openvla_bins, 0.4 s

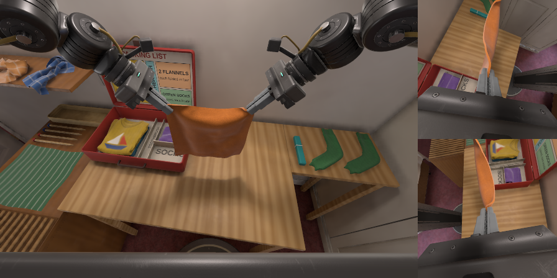R 118 -84 449, -61 49 62, 0 -78 62, 3. L -112 -83 448, 61 49 62, 0 79 -62, 3. Base. Head 0 52. Camera 686, 0 -62 -79

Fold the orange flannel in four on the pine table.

128 128 128 128 128 128 10 128 128 128 128 129 127 5 128 128 105 128 128
